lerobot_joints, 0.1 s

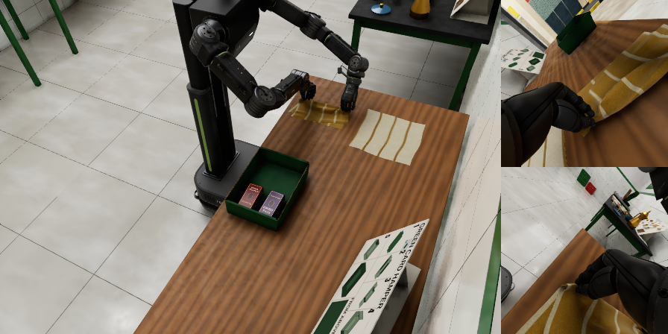R joints 60 19 -99 99 59 -41 -1, 363 96 832, 0 0 -100, 4 100 0, 0, tips 11 31 105, 18 41 105, 4 42 106, -11 38 102, -23 40 91. L joints 51 24 -60 60 88 -65 -69, 558 91 832, 0 -1 -100, -3 100 -1, 0, tips 13 -30 105, 20 -42 105, 3 -42 105, -11 -38 102, -23 -40 92. Torso joints 781. Base. Camera 902 -1317 2075, -35 56 -75, 89 46 -7
{"right_j1.pos": 60.1, "right_j2.pos": 18.5, "right_j3.pos": -99.2, "right_j4.pos": 99.3, "right_j5.pos": 58.9, "right_j6.pos": -40.6, "right_j7.pos": -1.3, "right_grip.pos": 0, "right_thumb_x.pos": 10.9, "right_thumb_y.pos": 31.1, "right_thumb_z.pos": 105.2, "right_index_x.pos": 18.2, "right_index_y.pos": 41.0, "right_index_z.pos": 105.2, "right_middle_x.pos": 4.0, "right_middle_y.pos": 41.5, "right_middle_z.pos": 105.9, "right_ring_x.pos": -10.6, "right_ring_y.pos": 38.3, "right_ring_z.pos": 102.4, "right_little_x.pos": -23.4, "right_little_y.pos": 39.8, "right_little_z.pos": 91.2, "left_j1.pos": 50.7, "left_j2.pos": 23.6, "left_j3.pos": -59.9, "left_j4.pos": 60.3, "left_j5.pos": 88.4, "left_j6.pos": -64.8, "left_j7.pos": -69.2, "left_grip.pos": 0, "left_thumb_x.pos": 13.5, "left_thumb_y.pos": -30.2, "left_thumb_z.pos": 105.4, "left_index_x.pos": 20.3, "left_index_y.pos": -41.5, "left_index_z.pos": 105.3, "left_middle_x.pos": 3.4, "left_middle_y.pos": -41.8, "left_middle_z.pos": 105.5, "left_ring_x.pos": -10.6, "left_ring_y.pos": -38.2, "left_ring_z.pos": 102.0, "left_little_x.pos": -22.8, "left_little_y.pos": -40.0, "left_little_z.pos": 91.7, "t1.pos": 780.9, "forward.pos": 0.0, "left.pos": 0.0, "turn_left.pos": 0.0}

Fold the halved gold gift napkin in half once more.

{"right_j1.pos": 58.8, "right_j2.pos": 17.0, "right_j3.pos": -99.6, "right_j4.pos": 96.9, "right_j5.pos": 58.0, "right_j6.pos": -39.7, "right_j7.pos": -1.7, "right_grip.pos": 0, "right_thumb_x.pos": 13.6, "right_thumb_y.pos": 46.2, "right_thumb_z.pos": 99.9, "right_index_x.pos": 17.1, "right_index_y.pos": 33.2, "right_index_z.pos": 101.5, "right_middle_x.pos": 3.7, "right_middle_y.pos": 37.4, "right_middle_z.pos": 103.8, "right_ring_x.pos": -10.6, "right_ring_y.pos": 38.1, "right_ring_z.pos": 102.3, "right_little_x.pos": -23.5, "right_little_y.pos": 40.2, "right_little_z.pos": 91.7, "left_j1.pos": 49.9, "left_j2.pos": 23.2, "left_j3.pos": -59.6, "left_j4.pos": 58.2, "left_j5.pos": 88.6, "left_j6.pos": -64.3, "left_j7.pos": -71.5, "left_grip.pos": 0, "left_thumb_x.pos": 13.9, "left_thumb_y.pos": -45.5, "left_thumb_z.pos": 100.5, "left_index_x.pos": 17.3, "left_index_y.pos": -33.2, "left_index_z.pos": 101.9, "left_middle_x.pos": 3.7, "left_middle_y.pos": -37.8, "left_middle_z.pos": 103.5, "left_ring_x.pos": -10.6, "left_ring_y.pos": -38.0, "left_ring_z.pos": 101.7, "left_little_x.pos": -22.9, "left_little_y.pos": -40.7, "left_little_z.pos": 91.7, "t1.pos": 780.9, "forward.pos": 0.0, "left.pos": -0.1, "turn_left.pos": 0.0}
